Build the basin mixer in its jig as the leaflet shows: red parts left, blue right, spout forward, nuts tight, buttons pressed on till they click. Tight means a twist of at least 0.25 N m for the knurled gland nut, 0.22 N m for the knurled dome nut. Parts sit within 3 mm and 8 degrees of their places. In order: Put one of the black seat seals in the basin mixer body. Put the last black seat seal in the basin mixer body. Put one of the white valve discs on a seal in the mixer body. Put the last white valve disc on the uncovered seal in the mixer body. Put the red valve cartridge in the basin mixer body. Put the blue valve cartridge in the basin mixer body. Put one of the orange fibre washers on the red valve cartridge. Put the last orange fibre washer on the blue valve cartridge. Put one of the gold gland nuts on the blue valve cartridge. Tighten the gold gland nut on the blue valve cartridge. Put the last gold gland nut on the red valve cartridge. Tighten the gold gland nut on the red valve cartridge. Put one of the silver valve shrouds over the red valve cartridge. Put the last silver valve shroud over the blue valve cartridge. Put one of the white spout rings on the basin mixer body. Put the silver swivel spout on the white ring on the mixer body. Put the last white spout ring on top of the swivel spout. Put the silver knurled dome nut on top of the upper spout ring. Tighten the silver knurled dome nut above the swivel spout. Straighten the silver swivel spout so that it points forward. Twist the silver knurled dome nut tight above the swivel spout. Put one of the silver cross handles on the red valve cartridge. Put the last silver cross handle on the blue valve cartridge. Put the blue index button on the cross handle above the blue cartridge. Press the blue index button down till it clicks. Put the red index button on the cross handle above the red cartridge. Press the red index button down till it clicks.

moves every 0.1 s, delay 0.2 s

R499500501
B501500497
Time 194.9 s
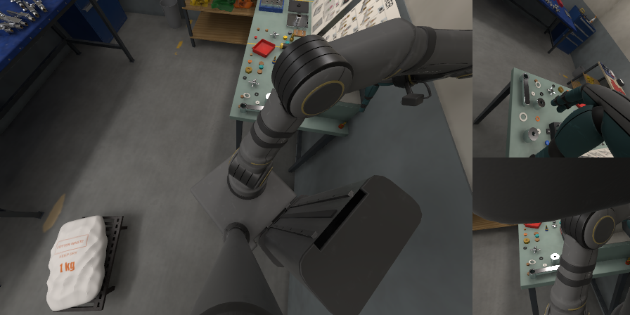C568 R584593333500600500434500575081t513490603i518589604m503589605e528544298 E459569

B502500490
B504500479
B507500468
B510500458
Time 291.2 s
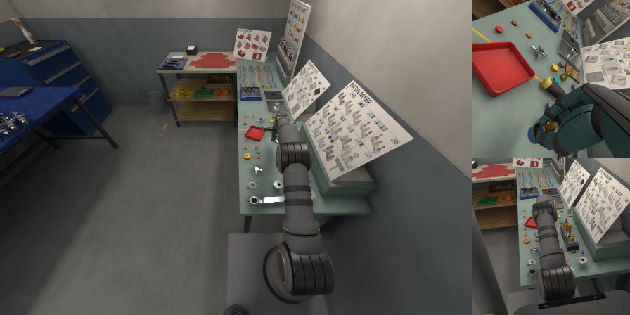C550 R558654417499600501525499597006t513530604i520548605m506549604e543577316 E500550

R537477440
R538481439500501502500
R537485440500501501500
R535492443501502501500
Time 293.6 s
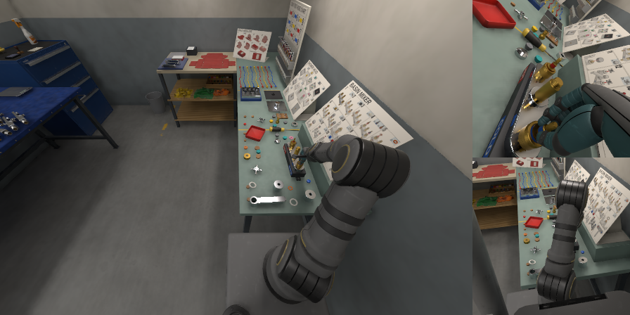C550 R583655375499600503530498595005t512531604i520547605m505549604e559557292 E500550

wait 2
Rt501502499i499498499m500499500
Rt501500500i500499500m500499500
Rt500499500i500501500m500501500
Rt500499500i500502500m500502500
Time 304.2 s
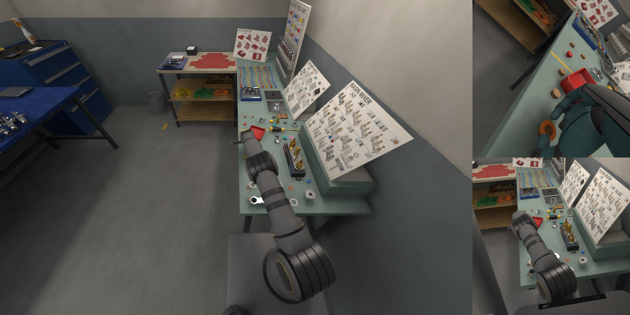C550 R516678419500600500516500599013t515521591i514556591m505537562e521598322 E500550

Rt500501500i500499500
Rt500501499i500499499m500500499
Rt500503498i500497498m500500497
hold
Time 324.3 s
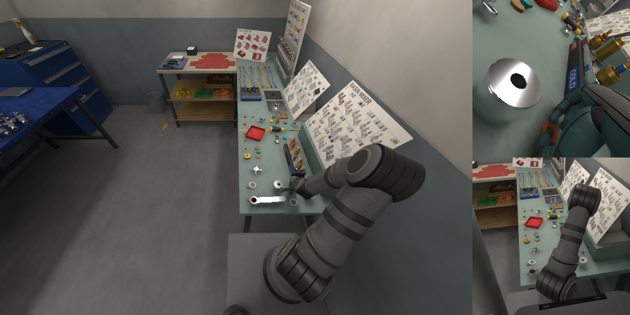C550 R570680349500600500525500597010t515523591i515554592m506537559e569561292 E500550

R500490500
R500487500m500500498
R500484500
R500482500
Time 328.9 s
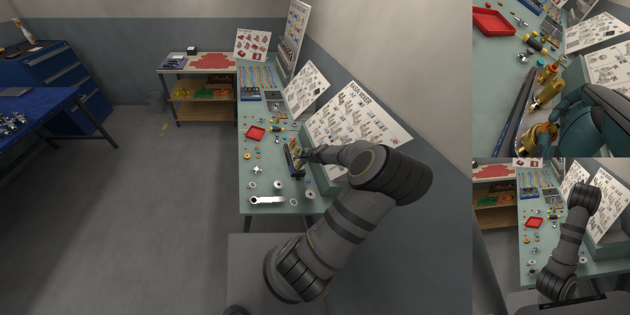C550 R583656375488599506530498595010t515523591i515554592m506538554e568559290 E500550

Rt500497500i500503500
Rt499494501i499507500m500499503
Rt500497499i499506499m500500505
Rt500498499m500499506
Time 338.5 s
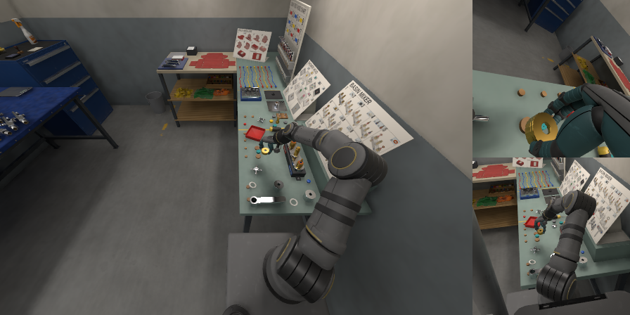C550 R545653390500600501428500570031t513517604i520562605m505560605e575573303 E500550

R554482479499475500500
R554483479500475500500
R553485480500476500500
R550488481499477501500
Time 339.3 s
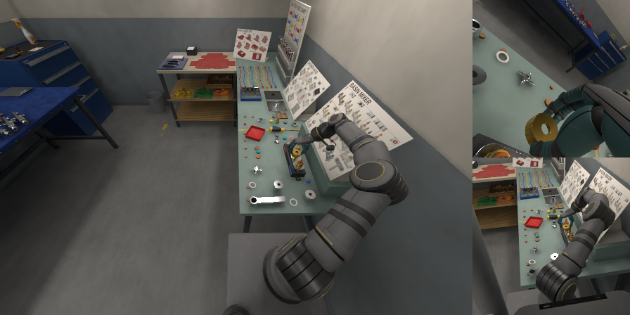C550 R580642377500600501402500520031t512517604i520561605m505560605e586583300 E500550

hold
hold
hold
hold
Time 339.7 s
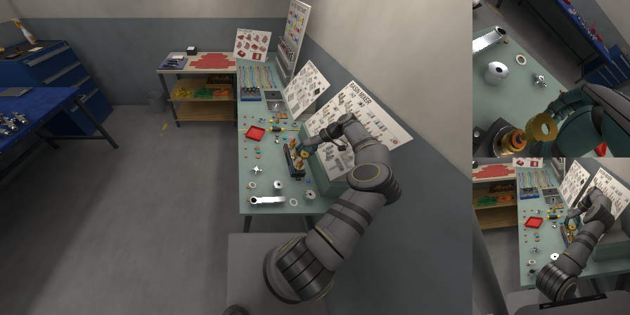C550 R584643375500600500401500514031t512517604i520561605m505560605e586586301 E500550

R499507500
R499513499
R500517499
R500516499
R500515499
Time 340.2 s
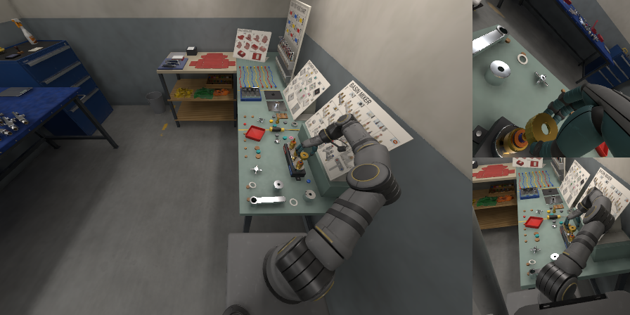C550 R584646375500600500401500514031t512517604i520561605m505560605e587587301 E500550

R500514500
R500514500
R500514500
R500513500
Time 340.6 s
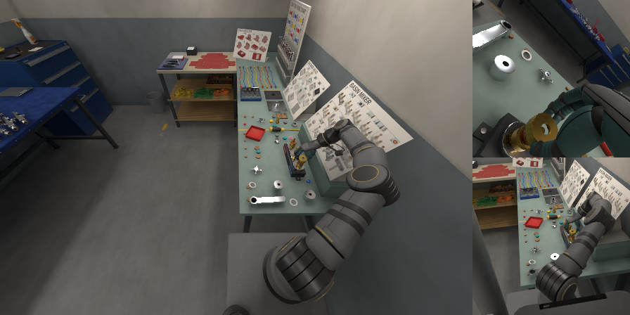C550 R584651375500600500401500514031t512517604i520561605m505560605e588589302 E500550

R500510500
R500506500
hold
R500501500
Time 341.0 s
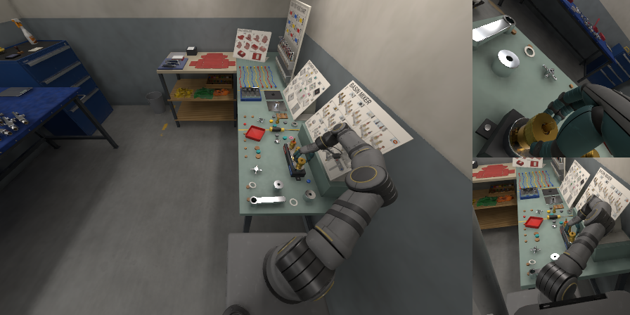C550 R584655375500600500401500514031t512517604i520561605m505560605e588590302 E500550

hold
hold
R500501500500517500500
R500501500500534500500
R500500499500553500500
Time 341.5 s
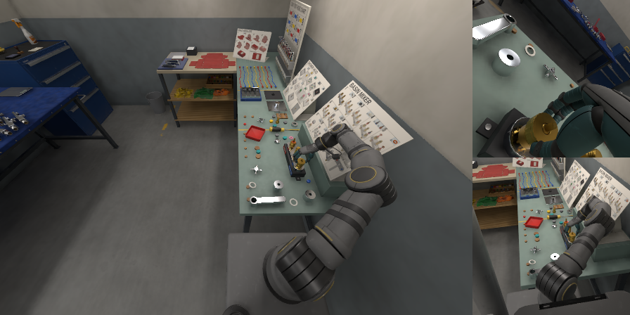C550 R584656375500600500401500515031t512517604i520561605m505560605e588589301 E500550

R500500499500563500500
R500501499500569500500t504524493m501490497
R500501499500571500500
R499502499500570500500
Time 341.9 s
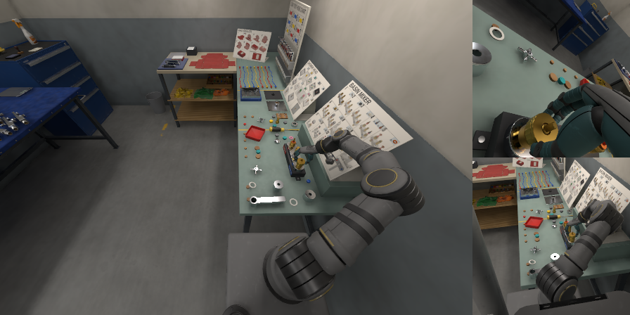C550 R584656375500600500426501567031t511517604i520561605m505560605e587575290 E500550

R499503498500568500500
R499502498500559500500
R499501499501549500500
R499502499500540500500t507523494e435489523
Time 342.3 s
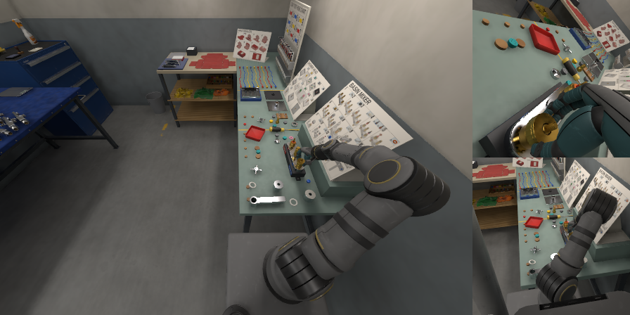C550 R584656375500600499496501600031t510517604i520561605m506561605e570560290 E500550

R498502500500536500500
R498502500499536499500e431504525
R498502500499538499500
R498501501499540499500e431519523
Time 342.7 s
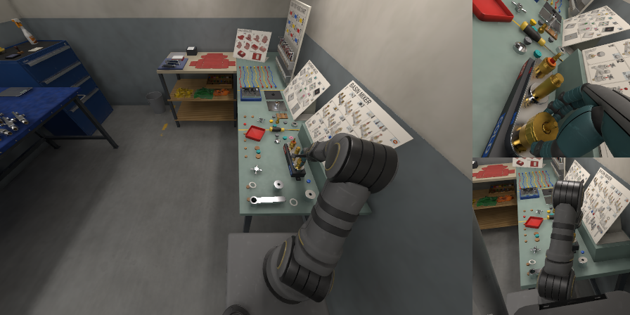C550 R584656375499600500543500590031t512518604i520562605m506561605e549557297 E500550

R498501501499544499500
R498501501499553498500
R498501502499560498500e443548528
R497500502499561498500
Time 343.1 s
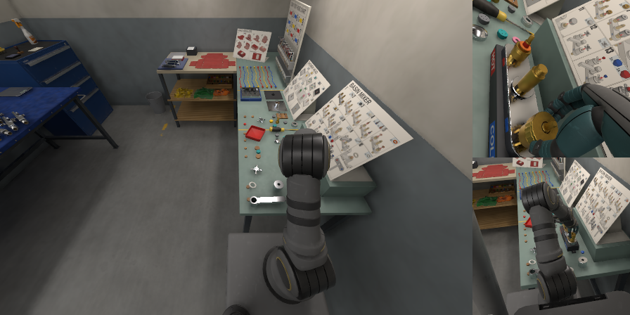C550 R584656374498600500580501561031t514518604i520562605m506561605e528564305 E500550

R497501502499551498500
R497501502499532499500
R498501502499515499500
hold
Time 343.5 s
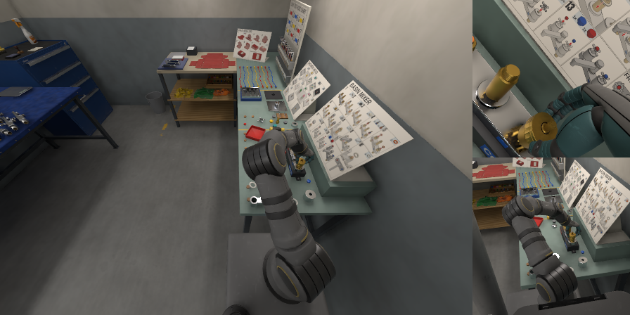C550 R584656374500600500600500500031t513517605i520561605m506560605e518578312 E500550

hold
hold
Rt503520494i498488497m499491497
R499501502499496500500t501509498i499495499m500496499
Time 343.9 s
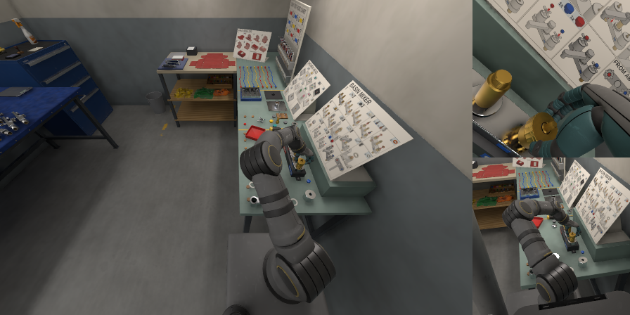C550 R584656374500600500600500492031t513517605i520561605m506560605e518579313 E500550

R500501502499484500500t500499500i500501500m501500500
R500501501500470500500m501501500
R500501501500453500500t500499500i500502500m500502500
R499501501500442501500t500499500i500502500m500502500
R499501500500441500500t500496500i500504500m500504500
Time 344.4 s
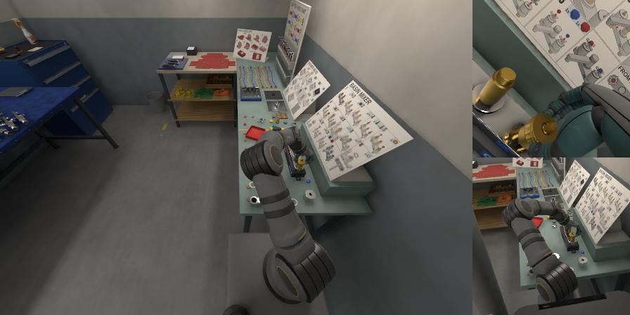C550 R584656375500600500599500512036t513514605i520563605m506562605e519573309 E500550

R499500500500446500500t500495500i500504500m500505500
R499499501501451500500t500497500i500502500m500503500
R500497501501456500500t500499500m499501500
R501496502501460500500t500501500e571487474
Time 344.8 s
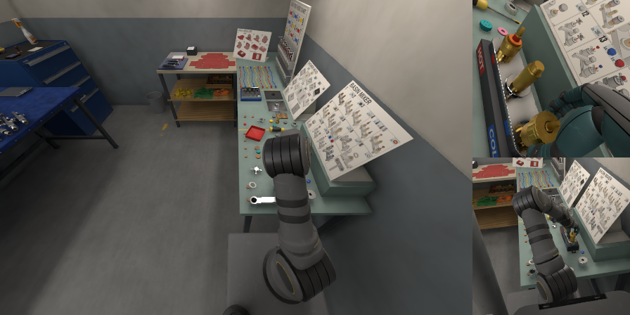C550 R584657374499600499567501574044t513510605i520567605m506567605e537560302 E500550

R501495502501463500500e567495474
R501497502500463500500e566503475
R501497501500458501500e570512474
R501497502501451501500
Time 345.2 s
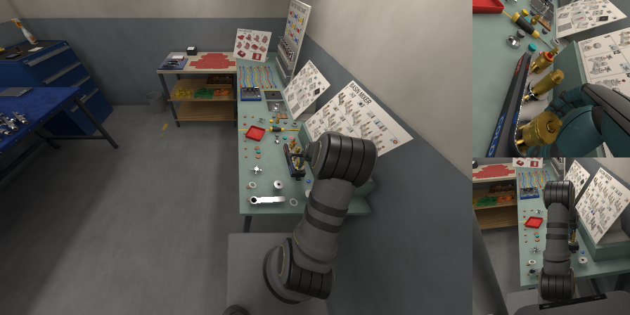C550 R584657374501600499534501594044t513511605i520567605m505567605e559558294 E500550

R501496502501444502500e569531478
R501495503502438502500e561540487
R502496502502433502500
R502498501501430502500
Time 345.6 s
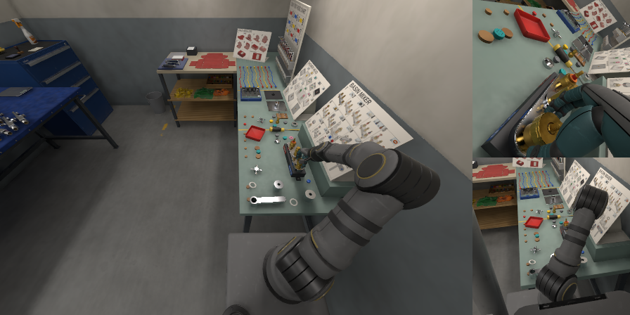C550 R583657375502600498479502598044t513511605i520567605m505567605e580566288 E500550

R502499500500433502500
R501500499500442501500
R501501499499456501500
R501501499499474501500
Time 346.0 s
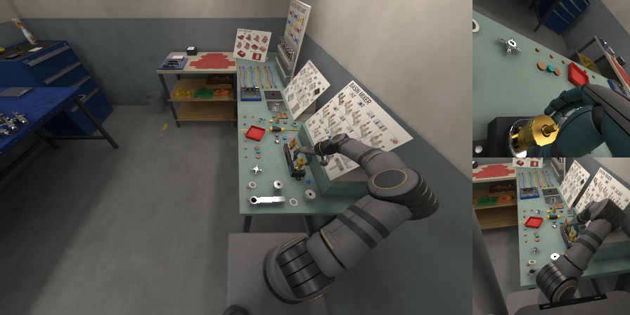C550 R583656375501600500417501555044t513511605i520567605m505567605e590582294 E500550

hold
hold
hold
hold
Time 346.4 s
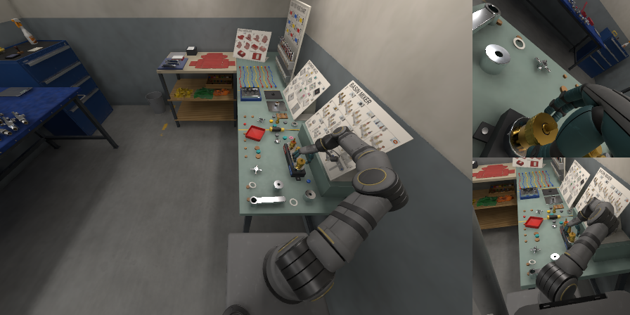C550 R584656375500600500404500528044t513511605i520567605m505567605e589587299 E500550

R500500500500501500500t500505500i500495500m500495500
R500500500500502500500
R500500500500503500500t500505500i500495500m500495500
R500500500500505500500t499500500i500495500m500495500
R500500500500516500500t500499500i500499500m500495500
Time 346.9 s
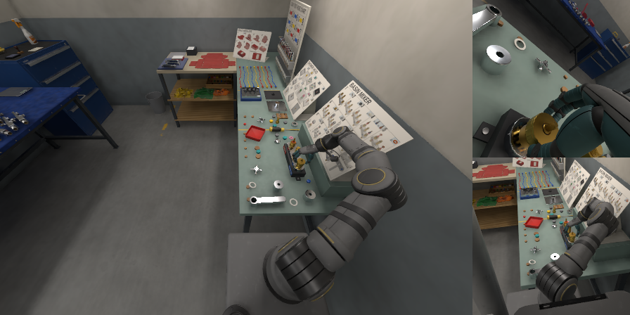C550 R584656375500600500404500529037t513514605i520563606m505563605e590587298 E500550

R500500500500529500500t500505499i500498499m500498499
R500499500500546500500t501516497i499494498m500495498
R501499499500558500500t502524495i499490498m500491497
R500499499500566500500t504524494i499489498m500490497
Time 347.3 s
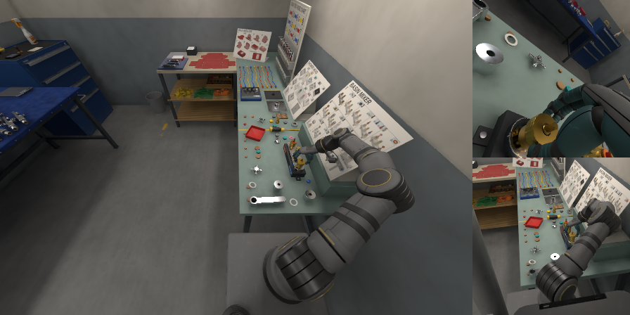C550 R584656375500600500412500548035t512514604i520562605m505561605e590581293 E500550

R499500499500569500500t505524494i499488498m500490497
R499500499500565500500i498487497m499489496
R499501498500559500500
R499501498500553500500i498488497
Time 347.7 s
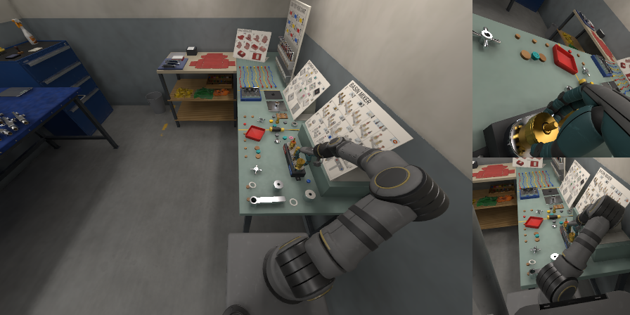C550 R584656375500600499467501594031t511516604i521561605m505560605e580565288 E500550

R500500499500546499500
R499500499500541499500
R499500500500537499500e433497523
R499500500500537500500
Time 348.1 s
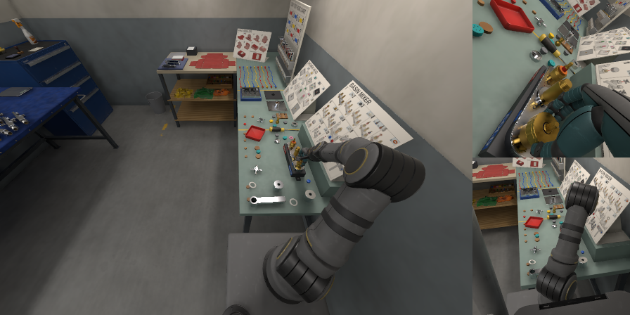C550 R584656375500600499525501597031t511517604i520561605m504559605e558558295 E500550

R499500500500541500500
R499500500500545499500t506523494i498486497m501490497e427523524
R499499501500551498500
R499499501500558498500
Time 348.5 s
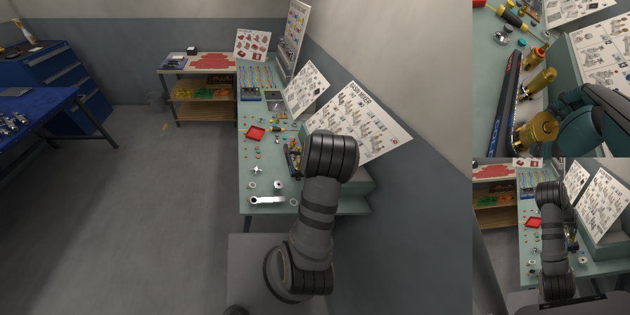C550 R584657375498600499564502577031t512517604i520562605m504559605e536561302 E500550

R499499502500560498500
R498499502500556498500
R498499503500543498500
R498499502500526499500
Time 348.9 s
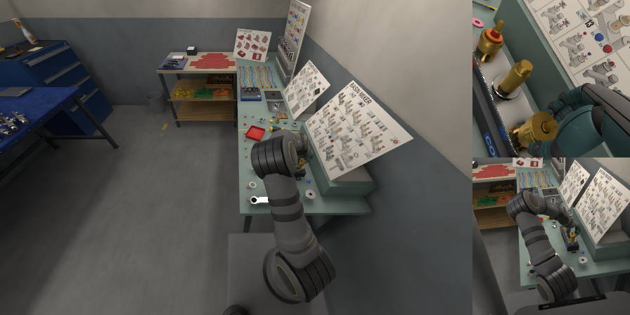C550 R584656374499600500597501523031t513516605i520561605m505559605e519574310 E500550

R499500502
hold
hold
hold
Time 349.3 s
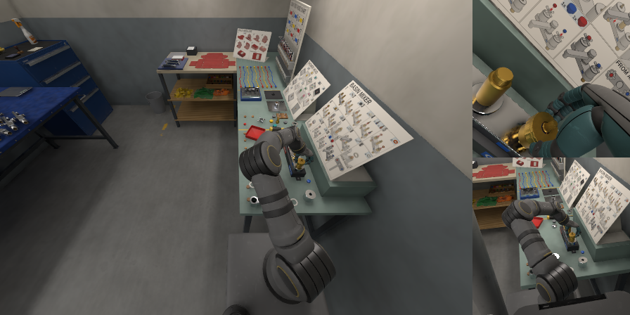C550 R584656374500600500600500493031t513516605i520561605m505559605e517580313 E500550

Rt502514497i499493498m500495498
R500499502500496500500t500501500i500499500m500499500
R500499502500485500500t500499500i500501500m500501500
R500499502500470500500t501499500i500501500m500501500
R500500501500454500500t501499500i500502500m500502500
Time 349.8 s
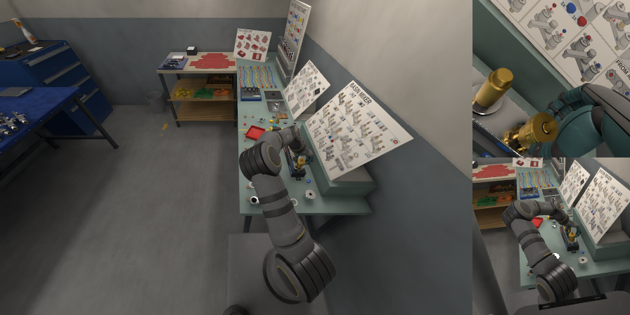C550 R584656375500600500600500501035t512514605i520562605m505561605e517579312 E500550

R500501500500442500500t500498500i500502500m500502500
R500501499500442500500t500495500i500505500m500506500
R500500500500446500500t500497500i500504500
R499499500500451500500t500499500i500502500m500503500
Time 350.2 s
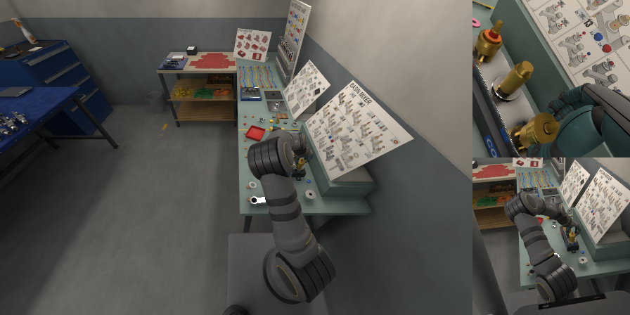C550 R584657375499600499585501552040t513512605i520565605m505564605e526566306 E500550

R500498501501456500500
R501497501501460500500
R501496502501463500500e568495474
R501496501501464501500e566502474
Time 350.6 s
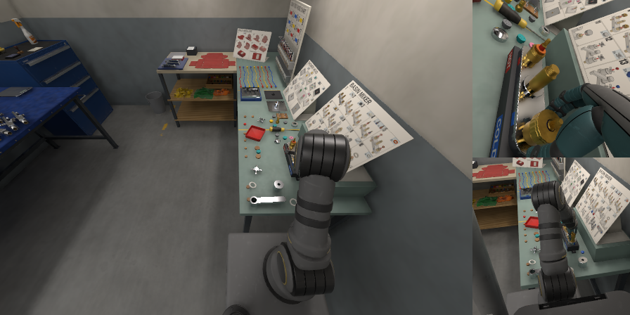C550 R584657374500600498548501588044t513511605i520567605m505567606e549558298 E500550

R500497501501459501500e569511474
R500497502501452502500
R501497502501444502500e569532479
R502495503502438502500
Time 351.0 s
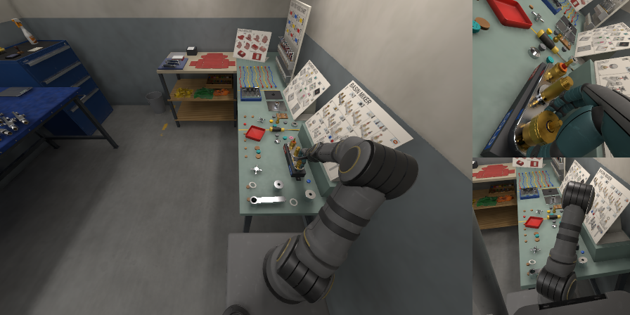C550 R583657375501600498496502600044t513511605i520567605m505567606e570560290 E500550

R502496502501433502500
R501498501501430502500
R501500500500433502500
R501501499500442502500
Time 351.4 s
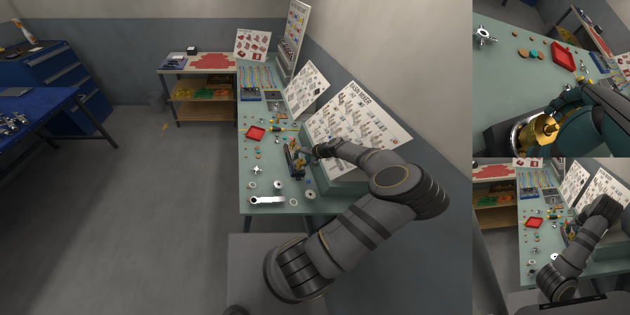C550 R583656376502600500435501576044t513511605i520567605m505567606e587574289 E500550

R501501498499457501500
R501501498499475501500
R500500499
hold
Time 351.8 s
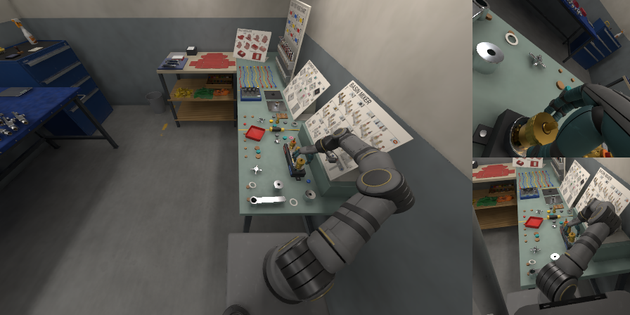C550 R584656375500600500404500529044t513511605i520567605m505567606e590587298 E500550

R500499500500499500500
R500500500
hold
Rt500503500i500498500m500497500
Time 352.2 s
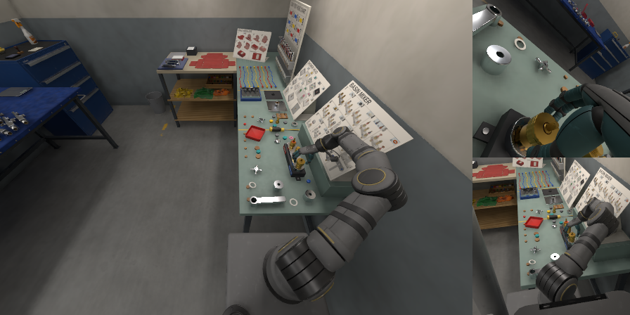C550 R584656375500600500404500528044t513511605i520567605m505567606e590588298 E500550

R500500500500501500500t500506500i500495500m500495500
R500499500500502500500i500495500m500495500
R500499500500503500500t500505500i500495500m500495500
R500499500500504500500t500500499i500499500
R500500500500514500500t500508498i500496499m500496498
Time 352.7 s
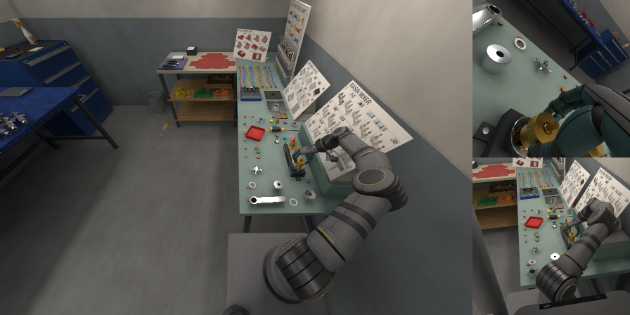C550 R584656375500600500404500529036t513515605i520563606m505563606e590587298 E500550

R500500500500527500500t501517496i499492498m500493497
R500499500500544500500t502524494i499489497m500489496
R500499500500558500500t502521495i499491498m500491497
R500499500500566500500t502516497i499493499m500493498
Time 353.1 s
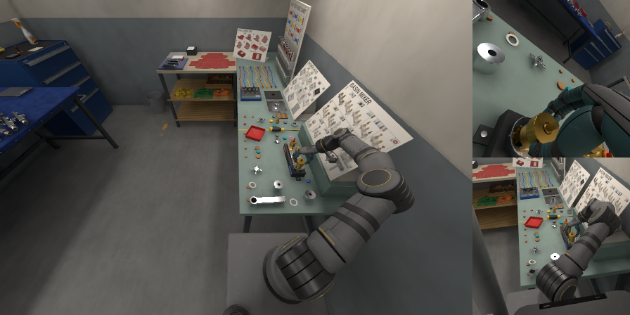C550 R584656375500600500411500546033t513516604i520562605m505562605e590581293 E500550

R500500500500568500500t502518496i498493499m500492498
R500500499500564500500t503521495i498492499
R500501499500559500500t503523494i498490498m500490497
R501501499500553499500
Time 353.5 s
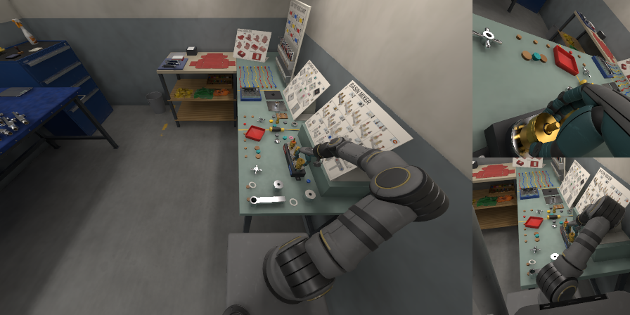C550 R583657375500600499465501594033t512516604i520561605m505561605e580566288 E500550

R501500500500546499500
R500500500500541499500
R500500500500537500500e433497523
R500500500500537500500
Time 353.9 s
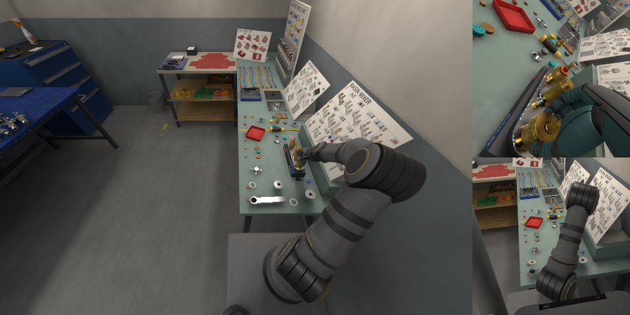C550 R584657375500600499524501597032t513517604i520562605m506562605e559558294 E500550

R500500500500540499500e430513524
R500500500499544498500
R501500500499549498500
R501499500499557498500
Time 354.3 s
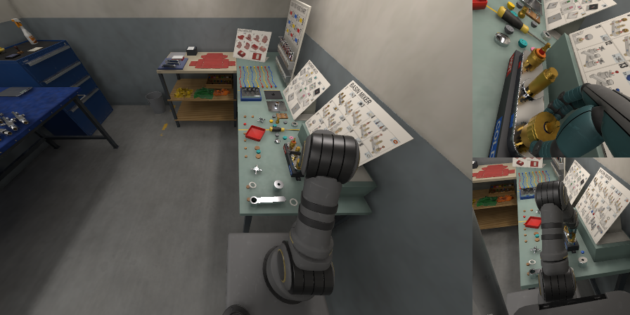C550 R584657375498600500564501577032t513517604i520562605m506562605e537560302 E500550

R500499501499560498500e450549527
R500499501499556498500
R499499501499544498500
R499499500499527499500
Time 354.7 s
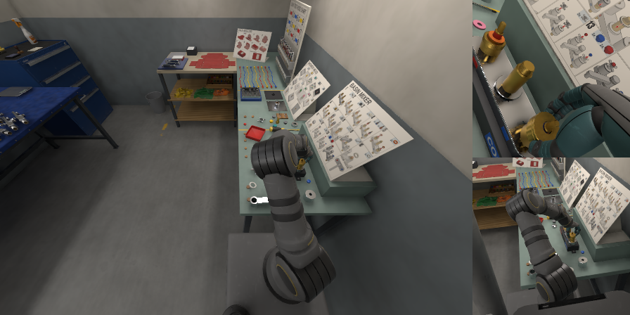C550 R584657375498600501597501524032t514517604i520562605m506562605e519574310 E500550

hold
Rt502516496i499491498m499491497
Rt502514497i499492499m499492498
hold
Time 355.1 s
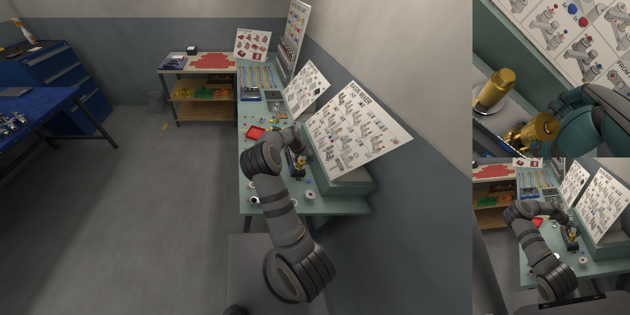C550 R584656375500600500600500493032t513517604i520562605m506562605e518579313 E500550

Rt501513497i499493498m500493498
Rt500505499i500497499m500497499
R500499500500498500500t500499500i500500499m501500500
R500499500500487500500t500499500i500501500m500501500
R500499500500474500500t500498500i500501500m500502500
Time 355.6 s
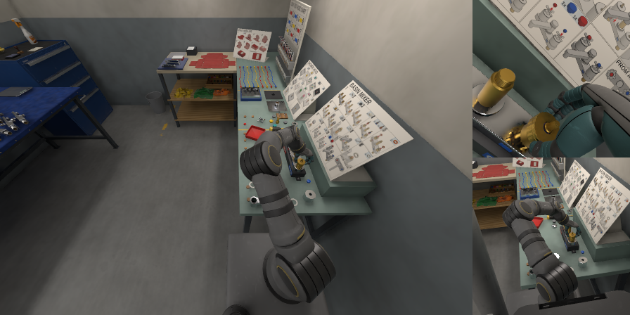C550 R584656375500600500600500494035t513515604i521563605m505563605e518579313 E500550

R501500500500457500500t500498500i500502501m500502500
R501501500500444500500t500495500i500504500m500504500
R501501500500441500500t500496500
R500500500500445500500t499498500m500502500
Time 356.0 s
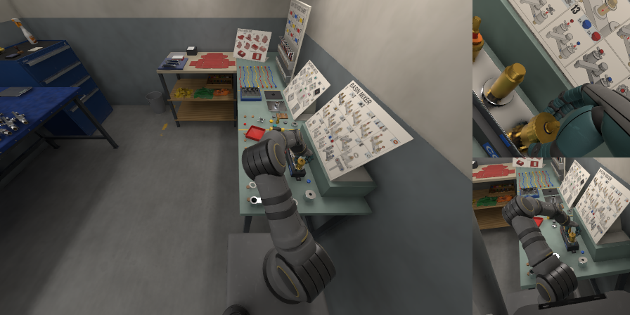C550 R584657375500600499594501533040t513513604i521566606m505566605e521571308 E500550

R500499500501451500500i499500500
R500498501501456501500
R501496501501460501500e572485474
R501495502501462500500e569493474
